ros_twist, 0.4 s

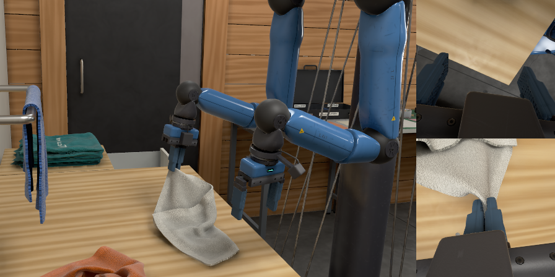R 429 -179 969, 17 1 -99, 96 23 17, 6. L 342 209 981, 4 -15 -99, -96 -28 0, 94. Base. Camera 789 1136 1384, -32 -92 -23, -95 32 4

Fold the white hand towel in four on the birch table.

right_twist: {linear: {x: 0.011, y: -0.111, z: 0.055}, angular: {x: 0.06, y: -0.13, z: -0.44}}
right_gripper: {position: 0.000}
left_twist: {linear: {x: 0.000, y: 0.000, z: 0.000}, angular: {x: 0.00, y: 0.00, z: 0.00}}
left_gripper: {position: 0.093}
cmd_vel: {linear: {x: 0.000, y: 0.000}, angular: {z: 0.000}}
